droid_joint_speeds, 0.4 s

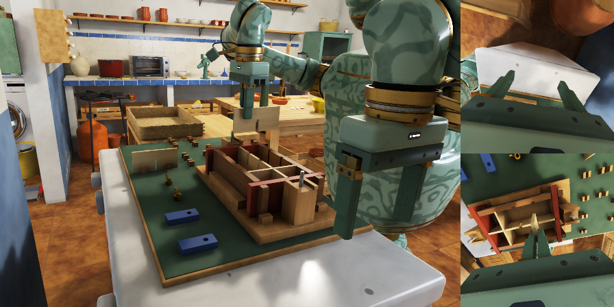R joints 120 18 -84 96 -115 125 32, 461 -36 205, -1 -1 -100, 9 -100 1, 5. L joints 114 70 -83 104 149 -136 1, 468 393 166, -1 0 -100, 100 9 -1, 88. Torso joints 233. Base. Camera 740 632 347, -32 -89 -32, -94 33 4

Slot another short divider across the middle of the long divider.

[-0.16, -0.38, -0.08, -0.33, -0.09, -0.18, 0.11, 1.00, 0.00, 0.00, 0.00, 0.00, 0.00, 0.00, 0.00, 0.20, 0.000, 0.000, 0.000, 0.000]
